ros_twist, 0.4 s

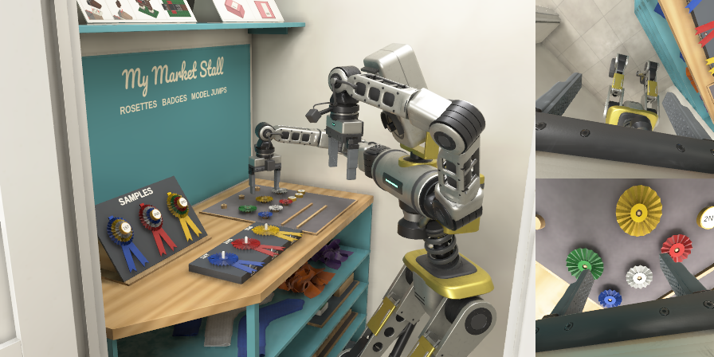R 344 -535 945, 1 -2 -100, -95 -31 0, 90. L 313 135 1192, 0 0 -100, 0 -100 0, 110. Base. Camera 789 1346 1533, -23 -93 -27, -97 24 0

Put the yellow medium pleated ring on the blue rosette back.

right_twist: {linear: {x: -0.030, y: -0.139, z: -0.029}, angular: {x: 0.03, y: 0.00, z: 0.00}}
right_gripper: {position: 0.090}
left_twist: {linear: {x: 0.000, y: 0.000, z: 0.000}, angular: {x: 0.00, y: 0.00, z: 0.00}}
left_gripper: {position: 0.110}
cmd_vel: {linear: {x: 0.000, y: 0.000}, angular: {z: 0.000}}
